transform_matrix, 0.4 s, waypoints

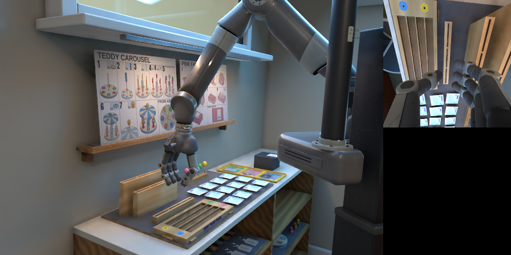R 396 398 129, 6 4 -100, 78 63 7, 23, tips 0 -22 174, 30 24 177, 0 24 177, -30 24 177. Base. Camera -671 697 478, 94 -30 -14, -30 -95 3
matrix: -0.627 0.777 0.057 0.396 0.779 0.626 0.042 0.398 -0.003 0.071 -0.997 0.129; gripper: 0.023; thumb: 0.000 -0.022 0.174; index: 0.030 0.024 0.177; middle: 0.000 0.024 0.177; ring: -0.030 0.024 0.177
base: 0.000 0.000 0.000

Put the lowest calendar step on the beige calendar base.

matrix: -0.626 0.779 0.037 0.391 0.780 0.626 0.031 0.415 0.001 0.049 -0.999 0.065; gripper: 0.028; thumb: 0.000 -0.027 0.176; index: 0.030 0.025 0.178; middle: 0.000 0.025 0.178; ring: -0.030 0.025 0.178
